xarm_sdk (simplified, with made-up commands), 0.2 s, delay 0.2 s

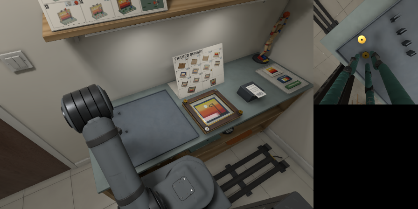R 364 194 51, 0 0 -100, 99 13 0, 40. Base. Head -26 50. Camera 8 136 824, 58 -28 -77, -43 -90 0
arm.set_servo_cartesian([363.5, 194.0, 50.7, 179.7, 0.2, 97.4])
arm.set_gripper_position(267)
base.move(0.0, 0.0, 0.0)
head.move(-25.6, 50.4)

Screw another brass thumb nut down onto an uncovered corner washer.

arm.set_servo_cartesian([364.2, 193.5, 45.8, 179.7, 0.1, 97.3])
base.move(0.0, 0.1, 0.0)
head.move(-25.5, 50.4)
